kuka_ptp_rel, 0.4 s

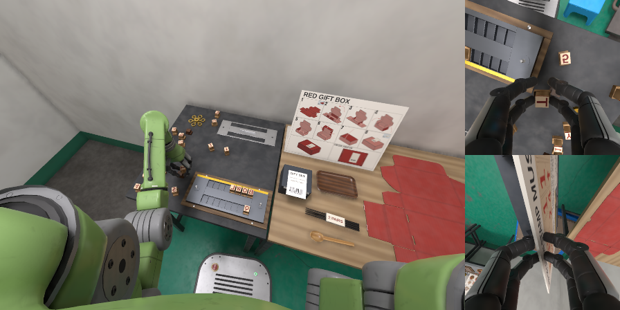R joints 101 -6 90 52 114 153 5, -18 -673 1117, -10 -36 -93, 98 14 -16, 0, tips 18 -7 145, 18 7 146, -18 7 146, -18 -6 146. L joints 16 -26 88 46 69 -151 -30, 438 269 914, -8 -13 -99, -19 98 -11, 15, tips 18 16 147, 18 -15 147, -18 -19 148, -18 18 148. Torso joints 717. Base. Head 8 55. Camera 102 7 1554, 57 8 -82, 14 -99 0

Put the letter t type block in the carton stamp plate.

R: PTP_REL {A1 0.16, A2 0.03, A3 -0.01, A4 -0.02, A5 0.11, A6 0.01, A7 -0.09}
R: GRIP(0.5)
L: PTP_REL {A1 -14.91, A2 -5.34, A3 -7.46, A4 18.51, A5 -1.68, A6 3.25, A7 -26.85}
L: GRIP(15.4)
L: SET_middle({middle_x 0.0, middle_y 2.3, middle_z -0.5})
L: SET_ring({ring_x 0.0, ring_y -1.0, ring_z -0.3})
